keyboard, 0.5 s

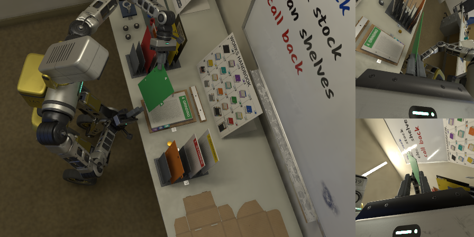R -68 1777 695, 68 -70 22, 61 71 35, 22. L 26 1592 824, -8 64 -76, -77 -52 -36, 1. Base. Camera 1916, 6 94 35, 100 -6 0

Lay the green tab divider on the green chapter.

R> a5 r4 s2 i2 l3 L> d20 r6 s28 k1 q3 j7 x1
